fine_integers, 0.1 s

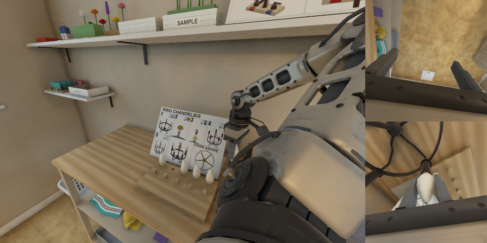R 126 -574 1052, 0 0 -100, 26 97 0, 33. L 398 66 1327, 0 0 -100, 0 100 0, 110. Base. Head -62 24. Camera 83 -82 1385, 43 -81 -41, -88 -47 0
12598,-57447,105217,4149,31098,-6,3333,39782,6649,132744,-17,31413,-12,11000,0,0,0,-10826,4182

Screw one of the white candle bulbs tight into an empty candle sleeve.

12602,-57458,105234,4159,31097,-5,4833,39789,6654,132737,-18,31414,-12,11000,-22,1,0,-10823,4182
